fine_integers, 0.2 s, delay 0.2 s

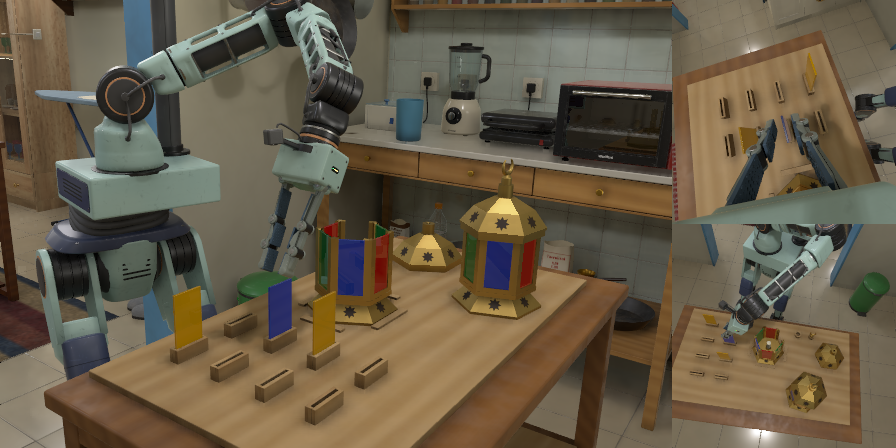R 521 34 153, 12 -46 -88, -97 -26 0, 28. Camera 1311 -483 480, -75 60 -28, 62 79 2
52145,3390,15331,22063,-16961,5570,2797

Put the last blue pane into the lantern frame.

52165,3523,14620,22107,-16930,5571,2800
